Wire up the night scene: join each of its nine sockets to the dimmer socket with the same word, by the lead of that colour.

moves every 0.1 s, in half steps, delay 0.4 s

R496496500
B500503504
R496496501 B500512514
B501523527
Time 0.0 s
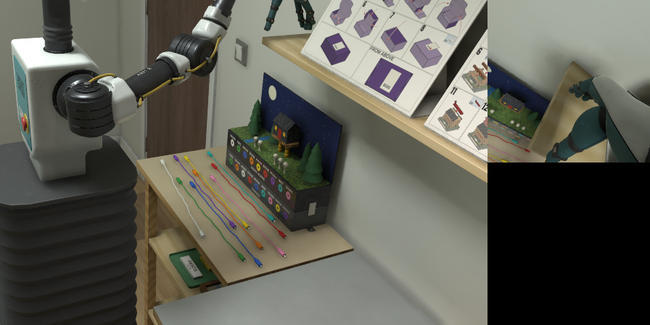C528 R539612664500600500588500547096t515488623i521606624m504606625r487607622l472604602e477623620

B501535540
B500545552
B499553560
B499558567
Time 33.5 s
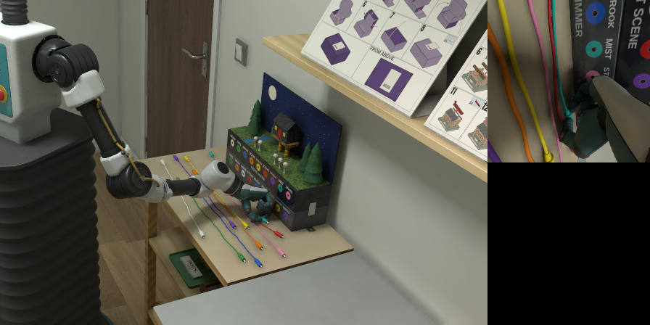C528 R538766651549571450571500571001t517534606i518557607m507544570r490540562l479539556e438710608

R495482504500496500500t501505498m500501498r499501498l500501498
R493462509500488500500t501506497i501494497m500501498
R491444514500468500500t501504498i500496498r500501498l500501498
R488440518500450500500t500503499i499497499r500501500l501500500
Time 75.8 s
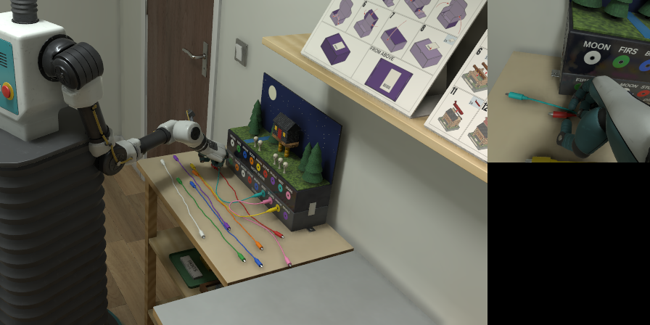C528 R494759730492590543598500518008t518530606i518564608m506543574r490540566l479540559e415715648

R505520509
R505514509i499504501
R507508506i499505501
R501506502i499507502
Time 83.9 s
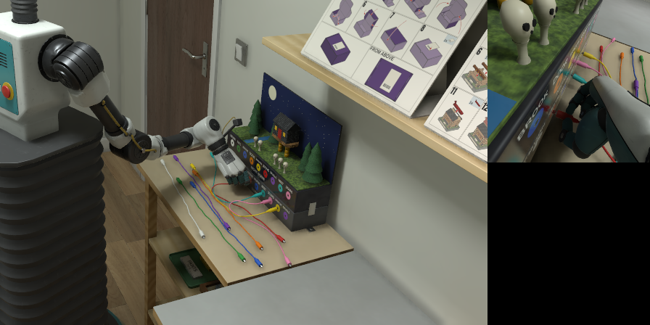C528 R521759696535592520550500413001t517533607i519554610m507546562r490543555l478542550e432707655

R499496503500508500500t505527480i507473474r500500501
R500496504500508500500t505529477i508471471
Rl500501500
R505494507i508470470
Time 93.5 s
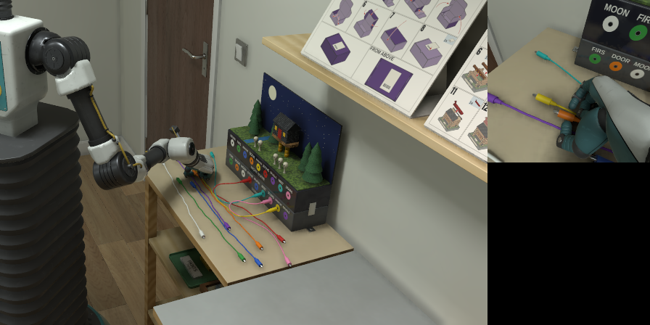C528 R480767718479591537587500549011t518528606i518565608m506543574r490540566l479539560e427710620

Ri501495500
Rt500503500i501495500
Ri501495500
Rt499499500i500494500
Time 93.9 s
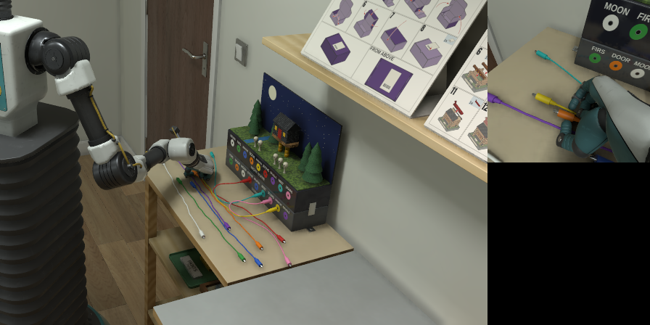C528 R480767718479591537587500549008t518530606i518563608m506543574r490540566l479539560e427710620

Rt499498499i500494499
Ri500494499
Rt500499500i501494499
Ri501494498
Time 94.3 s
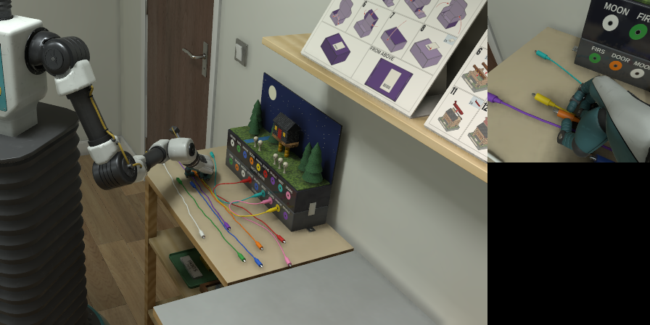C528 R480767718479591537587500549004t518532607i519558609m506543574r490540566l479539560e427710620

Ri501494498
Rt500503499i501496498
Rt500508497i502492495m500500497r500500498l500500498
Rt500512495i502488492r500500497
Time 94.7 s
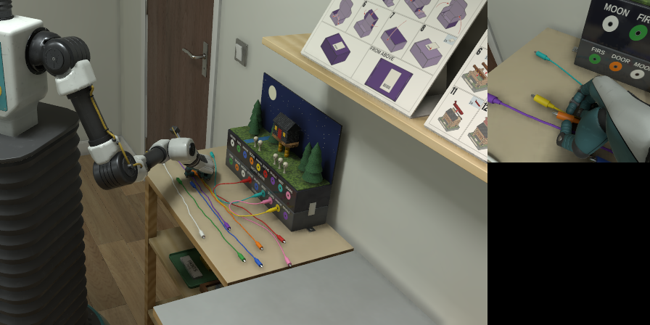C528 R480767719479591537587500549004t518529606i519555609m506543574r490540566l479539560e427710620

Rt500512494i502487491m500500497l501500497
Rt500512494i501486491m500500497r500500497
Rm500500497r500500497l501501497
Rm500500497
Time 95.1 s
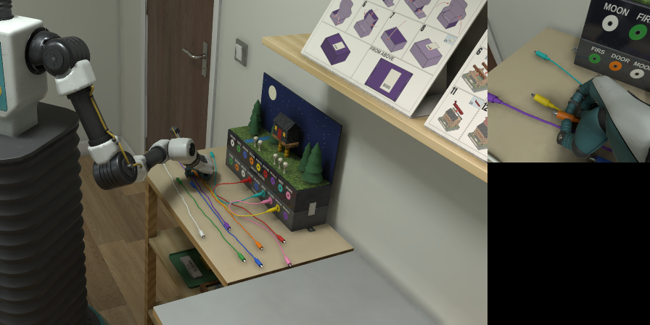C528 R480767718479591537587500549002t519532606i520554609m506544573r490540565l479539559e427710620

Rm500500497r499500497l500500498
Rm500500497l500500498
R498498501500502500500t500512494m500500497r500501497l500500498
R502484499498506501500
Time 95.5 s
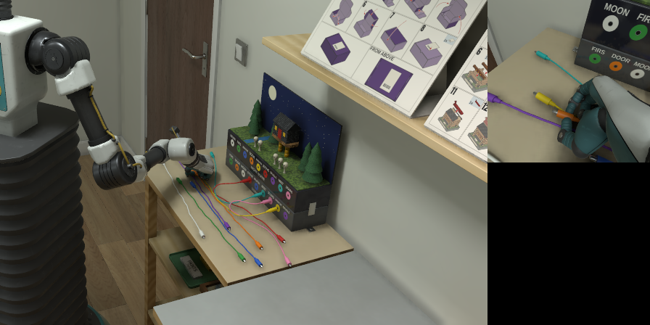C528 R480767718479591537587500549001t519533607i519554609m506544569r491540561l480539555e427710620

R507466497498514501500i502485490m500501498l500501499
R514448497500534500500t500510494i502486491m500501498r499501499l500501499
R516446496500554500500t499506497i501489494
R516450496498566501500i501490494m500501499r500501499l500501499
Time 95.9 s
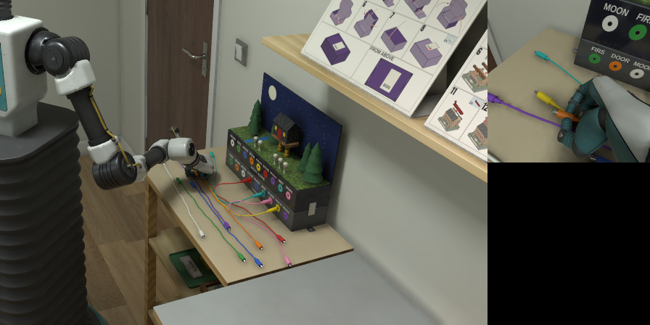C528 R480767718480590537587500549001t519533607i519554610m506544565r490541558l479540553e427710620

R518456497497570499500t500507496i501488492r500501499
R525462497497572499500t500508496i500487491
R528470496498572501500t500510495i503486490
R533478496498570501500t500511494i503485489r500501500
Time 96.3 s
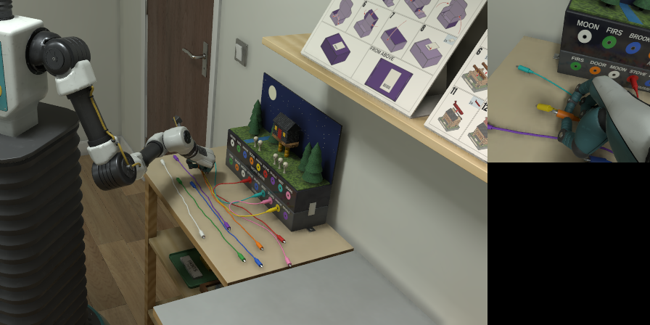C528 R484758717489591541597501524001t518534607i522555611m506545563r490542557l478541552e426711620

R535484495498570501500t501512494i503484489
R535492495496570501500
R537500496496570501500
R539510500497570499500
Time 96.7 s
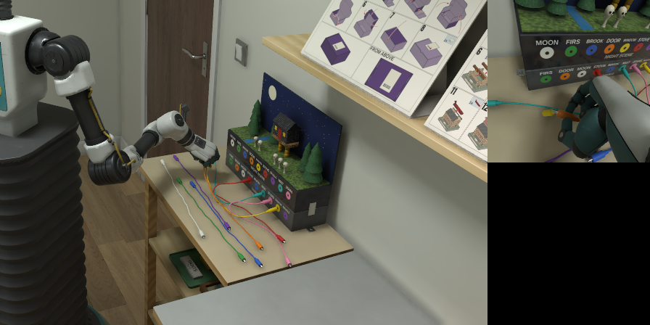C528 R489751716509591540597501476001t518534606i519555610m506545562r490542556l478541551e421714630

R541518501497568499500t500510495i503486490
R537524507498556501500t500511494i503485489
R533528509498542501500t500512494i503484489
R526528507500524500500
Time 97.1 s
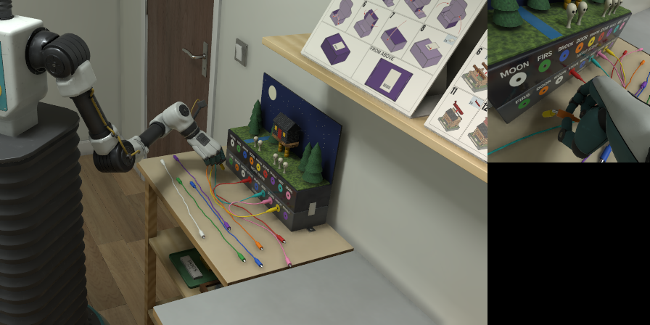C528 R498751715525592531575501434001t519534606i519555610m506545563r490543556l478541551e422714647

R519524505t500508496i502487492
R510514503t500505498i502490494
Ri501490494
Rt500505497
